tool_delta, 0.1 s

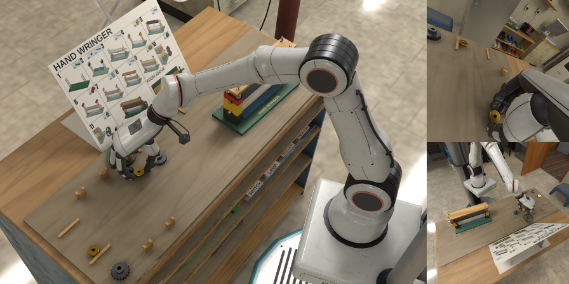R -204 1139 811, 0 100 0, -95 0 -31, 26, tips 22 41 176, 34 89 178, 9 89 178, -14 57 94, -31 55 84. Camera 1172, 1 78 63, 100 -1 0

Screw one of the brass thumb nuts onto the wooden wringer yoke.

R500500502500500500499t500497500i500496500m500496500r500500500l500500500
